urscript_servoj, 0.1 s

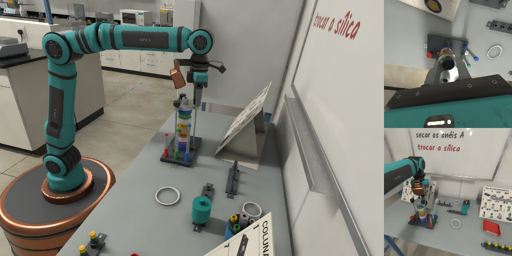R joints 0 9 78 0 93 161, 746 -3 249, 0 0 -100, 32 -95 0, 37. Camera 855 -831 588, -12 87 -49, 98 18 7
servoj([0.0041, 0.1552, 1.3593, -0.0004, 1.6209, 2.8111])
rq_move(170)

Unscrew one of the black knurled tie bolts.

servoj([0.0052, 0.1553, 1.3589, 0.0010, 1.6228, 2.8304])
